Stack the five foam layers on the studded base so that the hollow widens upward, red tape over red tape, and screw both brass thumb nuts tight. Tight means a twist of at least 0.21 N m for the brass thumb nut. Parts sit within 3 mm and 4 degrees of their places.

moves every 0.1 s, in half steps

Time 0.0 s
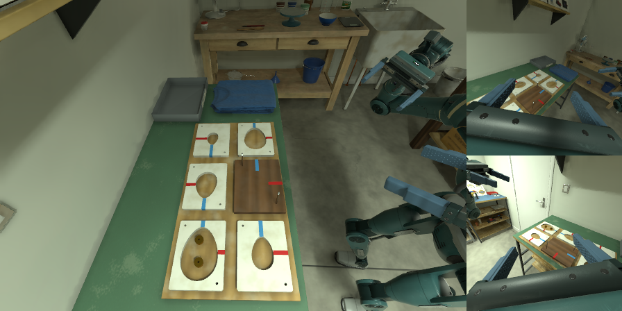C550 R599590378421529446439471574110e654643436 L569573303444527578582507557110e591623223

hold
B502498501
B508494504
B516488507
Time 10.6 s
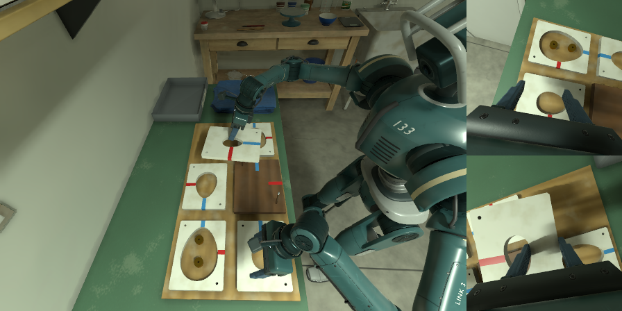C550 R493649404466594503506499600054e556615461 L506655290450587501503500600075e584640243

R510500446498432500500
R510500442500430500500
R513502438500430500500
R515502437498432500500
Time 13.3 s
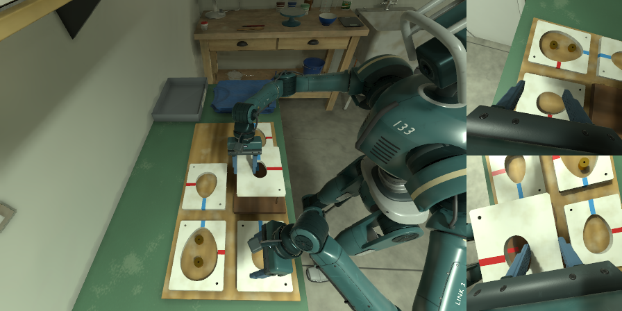C550 R503657362499594467400499501054e547620441 L506655290450587501503500600075e584640243

R502522500
R502524500
R500520500
R500514500
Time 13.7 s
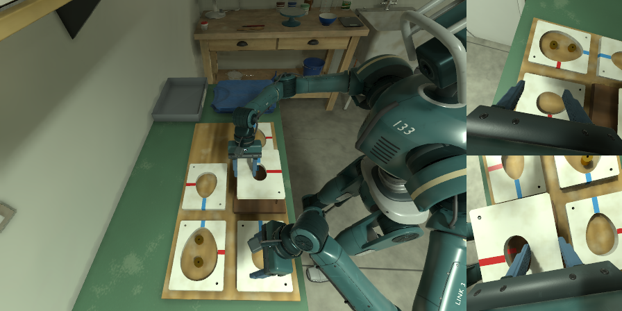C550 R503661362499594467400499500054e548622441 L506655290450587501503500600075e584640243

R500514500
R500514500
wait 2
R500510500
R500506502
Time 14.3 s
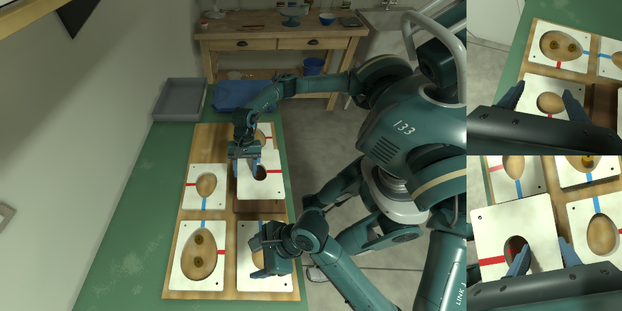C550 R503661362500594466400500500054e548622441 L506655290450587501503500600075e584640243

R500500502500500504500
R498494502498500504500
R498492502
R500494500500498500500
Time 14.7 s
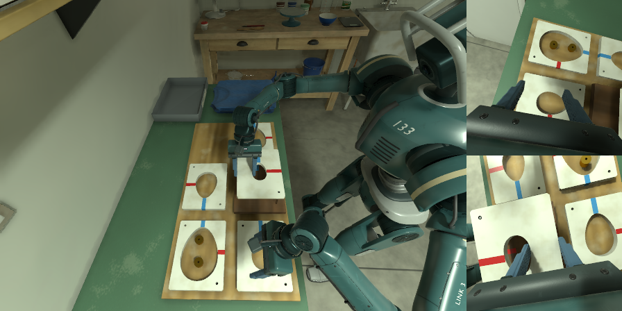C550 R503660363498594465400498500054e548622442 L506655290450587501503500600075e584640243

hold
R500498500
hold
hold
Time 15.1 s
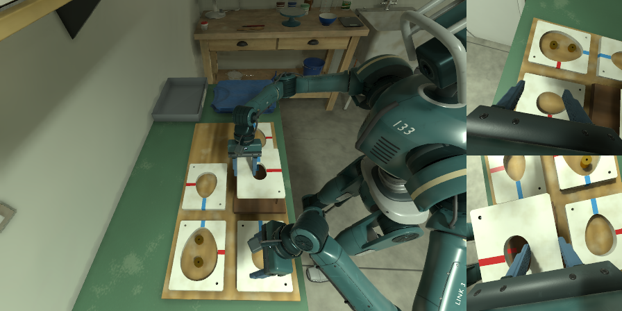C550 R503660363499594465400498500054e548622442 L506655290450587501503500600075e584640243

hold
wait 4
R500504500
R500506500
R500510500
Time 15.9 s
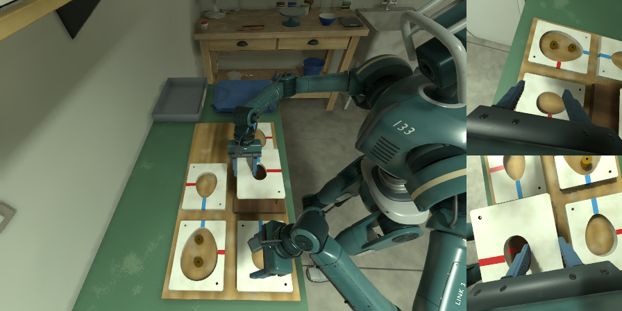C550 R503661363499594465400498500054e548622442 L506655290450587501503500600075e584640243

R500514500
R500512500
R500512500
hold
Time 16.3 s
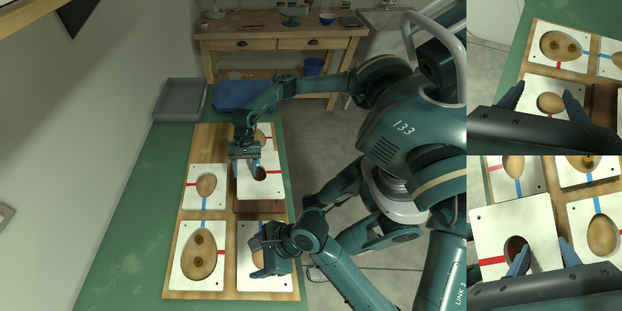C550 R503663363499594465400499500054e548624442 L506655290450587501503500600075e584640243

hold
hold
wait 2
R500506500
R500514500
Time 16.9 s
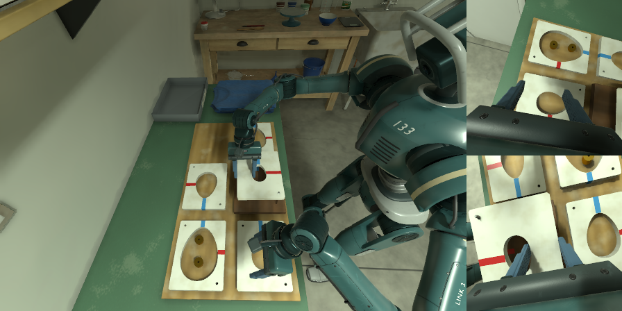C550 R503663362499594465400498500054e548624442 L506655290450587501503500600075e584640243

R500526500502500500500
R500536500
R500542500502500500500
R500544500502500500500
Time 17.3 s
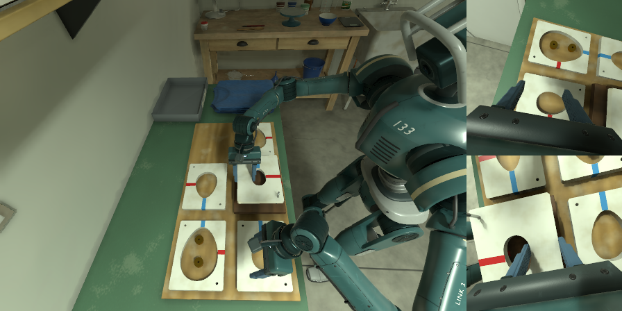C550 R503670363499594467400498500054e549627441 L506655290450587501503500600075e584640243

R500538500502500500500
R502530500502500500500
R502518500
R500510500
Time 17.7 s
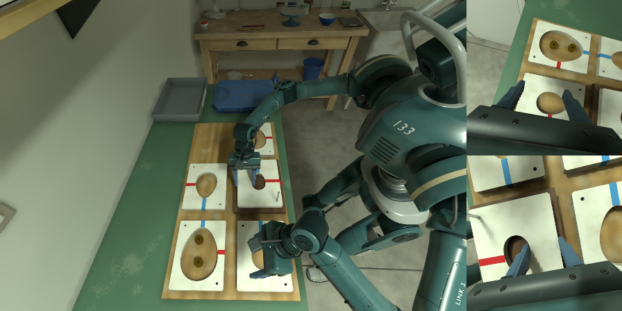C550 R503677363499595468400498500054e550629440 L506655290450587501503500600075e584640243

hold
hold
R500500500500500500514
R500500500500500500513
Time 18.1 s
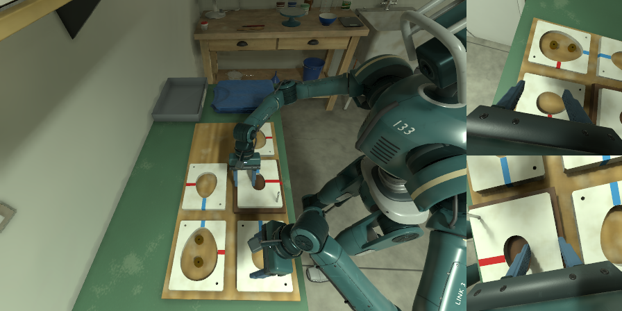C550 R503677363498595468400498500058e550629440 L506655290450587501503500600075e584640243

hold
hold
L500500502500500500504
R500494500 L502504508
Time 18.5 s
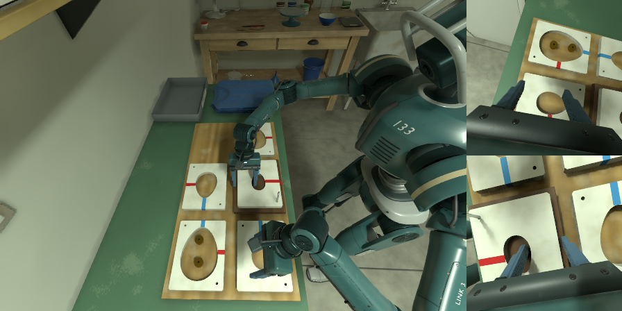C550 R503677363498595468400498500067e550629440 L506655290450587501503500600078e584640244

R500488500 L505512518
R500474500 L510522536500500500497
R500462502500504500500 L516532553
R500446512500512500500 L521542569
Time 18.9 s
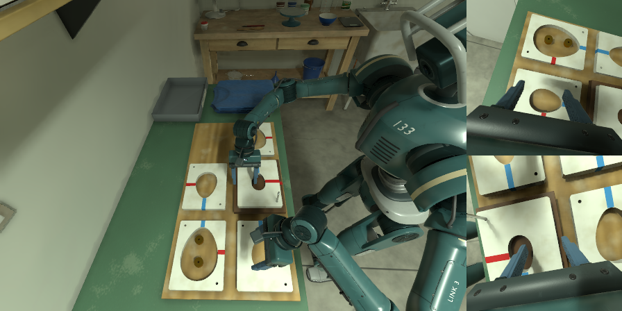C550 R503672363498595468400498501067e549627441 L508660297450587501503500600076e582644246

R501436524498520500485 L525548579502498500500
R500430542496530500500 L525548583
R503436562496540500500 L523544575
R505448580494546500500 L518536557
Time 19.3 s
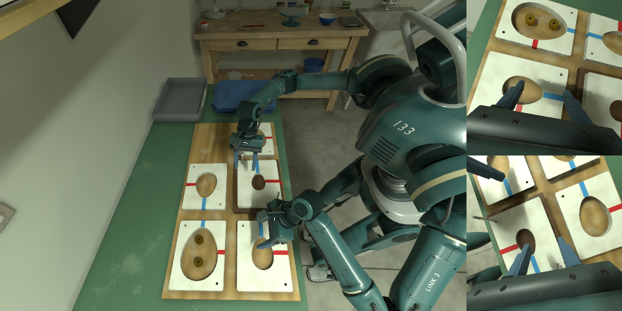C550 R503660369492594467402498518052e551622450 L512669312450587501502499600076e579652255

R508462592494548500500 L512532541
R508474600494550502500 L507522522
R508484602496550502500 L502514508
R508492606496548502500 L500508502
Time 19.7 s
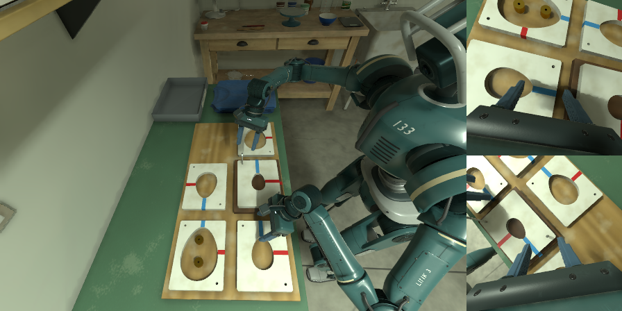C550 R506652392477592468417498556052e562620468 L515675319450587501502500600076e579655259

R508496606496546502500 L500506500
R507500608496548502500
R510504606496548504500 L500500500
R510506606498548504500
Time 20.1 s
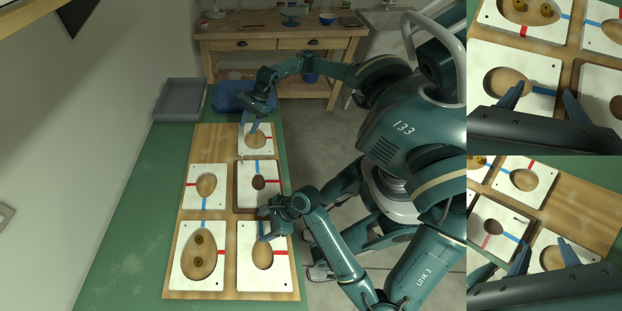C550 R508652415464590475442499581052e578619483 L515676319450587501502499600076e579655258

R508510606498548504500
R508512606498550504500
R508512604498552506500
R508510590500550506500
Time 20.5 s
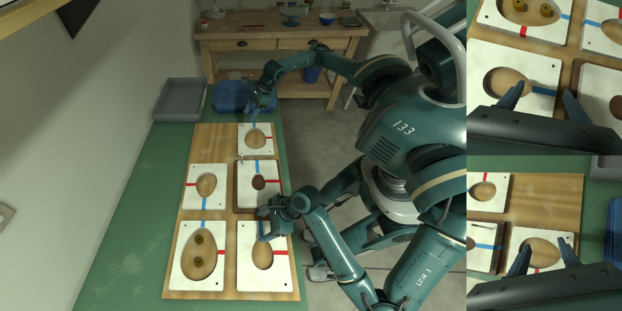C550 R509654435455589487471500596052e593616491 L515676319450587502502499600076e579655258

R507510574500546504500
R504506550500532504500
R501504528500520502500
R500502512500510502500
